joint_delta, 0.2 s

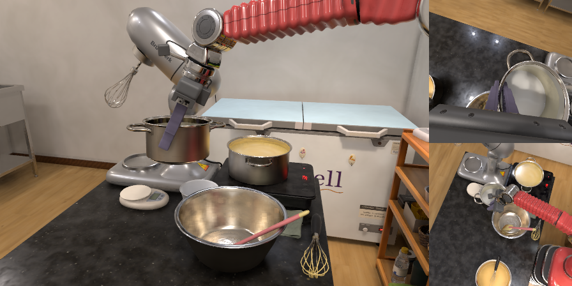R joints 17 23 77 13 57 148, 706 -151 1092, 43 6 -90, 18 -98 2, 10. Camera 425 500 1335, 23 -92 -33, -97 -24 0

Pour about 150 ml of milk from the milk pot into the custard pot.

R550459545524511503490
